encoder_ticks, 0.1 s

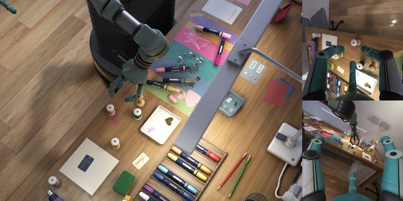R joints 91 44 -105 78 -15 75 151, 540 -90 295, -13 99 -7, 99 12 -9, 142, tips 0 -82 147, 71 41 147, -71 41 147. L joints 92 -10 104 98 -22 -110 -20, 575 390 118, 52 -24 -82, -74 -61 -28, 48, tips 0 32 147, 28 -16 147, -28 -16 146. Torso joints 306. Camera 1007 834 1251, -37 -27 -89, -58 81 0
3083,2547,858,2937,1876,2900,3764,142,0,-82,147,71,41,147,-71,41,147,3089,1932,3236,3158,1801,792,1816,48,0,32,147,28,-16,147,-28,-16,146,306

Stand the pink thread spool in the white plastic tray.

3083,2547,858,2938,1876,2900,3764,142,0,-82,147,71,41,147,-71,41,147,3069,1930,3241,3140,1812,811,1815,48,0,32,147,28,-16,147,-28,-16,147,306
